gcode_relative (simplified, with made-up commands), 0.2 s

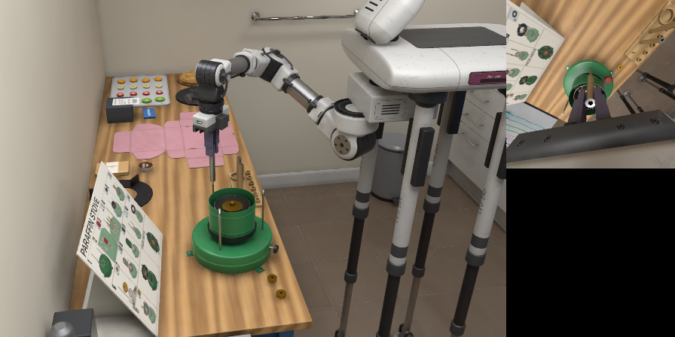R 665 29 1073, 0 0 -100, -65 -76 0, 14. Base. Camera 802 1393 1768, -16 -86 -48, -98 18 1

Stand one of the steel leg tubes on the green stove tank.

G91 G1 X0.4 Y0.8 Z-8.4 A0.0 B0.0 C0.0 S0.0
